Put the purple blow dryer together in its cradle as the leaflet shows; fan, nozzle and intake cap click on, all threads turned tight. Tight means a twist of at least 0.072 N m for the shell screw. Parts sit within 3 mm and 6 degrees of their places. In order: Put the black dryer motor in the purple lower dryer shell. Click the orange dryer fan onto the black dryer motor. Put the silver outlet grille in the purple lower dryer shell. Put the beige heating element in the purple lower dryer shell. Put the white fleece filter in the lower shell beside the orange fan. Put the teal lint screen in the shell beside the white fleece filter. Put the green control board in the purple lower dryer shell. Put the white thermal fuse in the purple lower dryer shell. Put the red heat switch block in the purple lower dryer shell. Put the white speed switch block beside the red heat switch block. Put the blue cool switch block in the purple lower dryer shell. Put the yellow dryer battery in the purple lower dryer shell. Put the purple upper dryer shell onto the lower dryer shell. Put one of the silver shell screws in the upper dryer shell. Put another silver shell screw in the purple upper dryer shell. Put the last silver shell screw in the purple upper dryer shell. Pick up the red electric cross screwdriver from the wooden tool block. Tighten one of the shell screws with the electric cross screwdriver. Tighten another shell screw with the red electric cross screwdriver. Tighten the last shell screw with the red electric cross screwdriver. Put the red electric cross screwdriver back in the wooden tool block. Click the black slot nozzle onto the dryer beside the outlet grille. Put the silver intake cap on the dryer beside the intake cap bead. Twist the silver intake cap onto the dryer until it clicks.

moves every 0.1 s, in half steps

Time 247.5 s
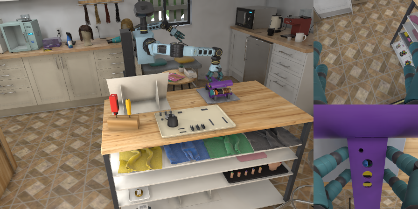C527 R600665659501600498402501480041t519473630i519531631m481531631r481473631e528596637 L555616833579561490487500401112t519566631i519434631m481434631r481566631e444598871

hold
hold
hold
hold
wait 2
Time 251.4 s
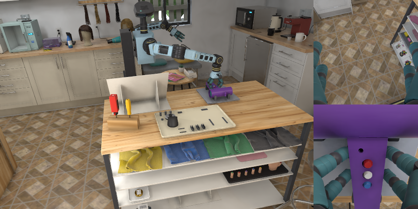C527 R601678659499600500402499481041t519473630i519531631m481531631r481473631e531600639 L555616833579561490487500401112t519566631i519434631m481434631r481566631e444598871

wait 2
Rt500490500i500508500m500508500r500487500
Rt500485500i500512500m500512500r500485500
Rt500482499i500515499m500514499r500484500
Rt500495500i500505499m500504500r500493499
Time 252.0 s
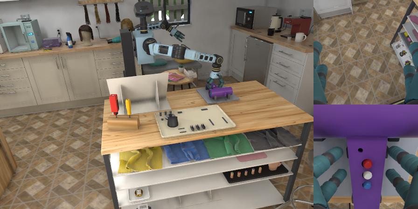C527 R601678659499600500402499481064t519460630i519540631m481540631r481461631e531600639 L555617833579561490487500401112t519566631i519434631m481434631r481566631e444598871

Rt500504501i500497500m500497500r500502500
Ri500493501m500494501r500505500
Ri500495500r500505500
Rt500502500i500497500
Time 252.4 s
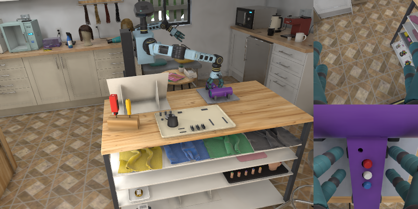C527 R601678659499600500402499481057t519463631i519537631m481537631r481462631e531600639 L555616833579561490487500401112t519566631i519434631m481434631r481566631e444598871

Rt500501500
Rm500499500
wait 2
R497488501
R497474501
R498456499
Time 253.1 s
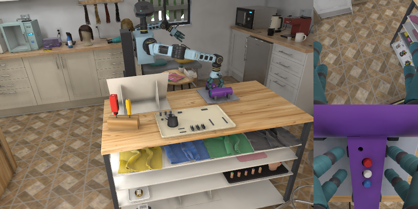C527 R601676659499600500402499481055t519464631i519536631m481536631r481464631e530600639 L555616833579561490487500401112t519566631i519434631m481434631r481566631e444598871

R498446499
R498456499
hold
hold
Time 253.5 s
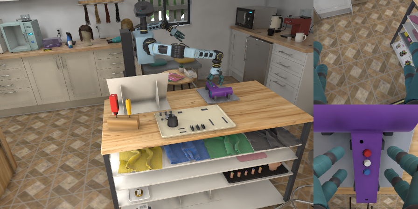C527 R601670659500600500402500481055t519464631i519536631m481536631r481464631e529598638 L555616833579561490487500401112t519566631i519434631m481434631r481566631e444598871

hold
hold
R497498501
Rt500496501i500504501m500504501r500496501
Rt500486502i500514502m500514502r500486502
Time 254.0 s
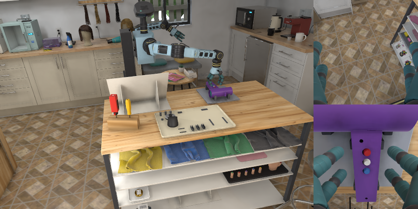C527 R601669659499600500402499481060t519462631i519538632m481538632r481462631e529598638 L555616833579561490487500401112t519566631i519434631m481434631r481566631e444598871

Rt500479502i500524501m500524501r500476501
Rt500475499i500525499m500526499r500475499
R498498499i500518498r500482498
hold
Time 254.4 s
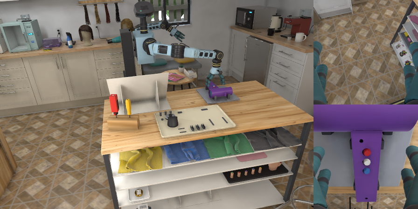C527 R601669659499600500402499481111t519436631i519563632m481564632r481437632e529598638 L555616833579561490487500401112t519566631i519434631m481434631r481566631e444598871

hold
hold
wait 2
Re499516497
Re499528497 Le502500501
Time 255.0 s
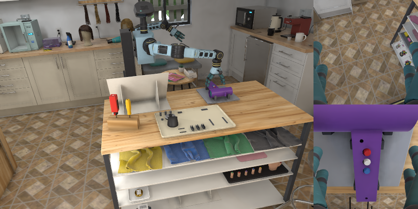C527 R601669659499600500402499481112t519434631i519565631m481566631r481434631e529598638 L555616833579561490487500401112t519566631i519434631m481434631r481566631e444598871

Re497534497 Le502500501
hold
Re500520500
hold
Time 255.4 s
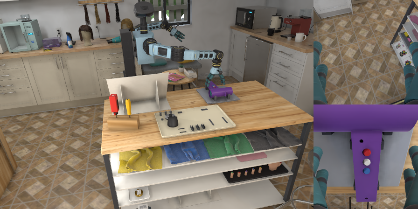C527 R601669659499600500402499481112t519434631i519565631m481566631r481434631e529603637 L555617833579561490487500401112t519566631i519434631m481434631r481566631e444598871

hold
hold
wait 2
Re501514503 Le501500503
Re499528502
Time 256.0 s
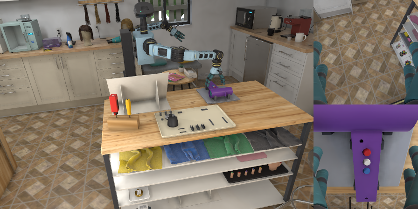C527 R601669659499600500402499481112t519434631i519565631m481566631r481434631e529604637 L555617833579561490487500401112t519566631i519434631m481434631r481566631e444599871

Re499536502
R498500499e498542504
Re498546506
Re499548508
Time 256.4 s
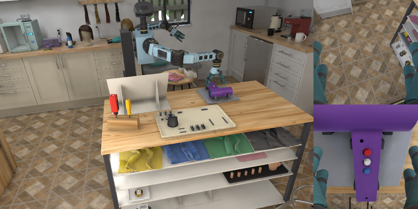C527 R601669659499600500402499481112t519434631i519565631m481566631r481434631e528610637 L555616833579561490487500401112t519566631i519434631m481434631r481566631e444598871

Re498550510
Re500546511
Re500540511
hold
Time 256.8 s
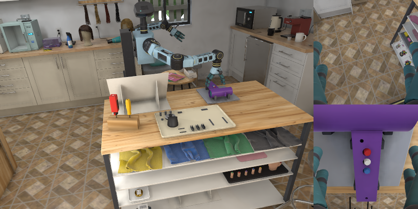C527 R601669659499600500402499481112t519434631i519565631m481566631r481434631e528617639 L555617833579561490487500401112t519566631i519434631m481434631r481566631e444598871

hold
hold
hold
hold
R482482455492518499500t500508500i500492500m500492500r500508500
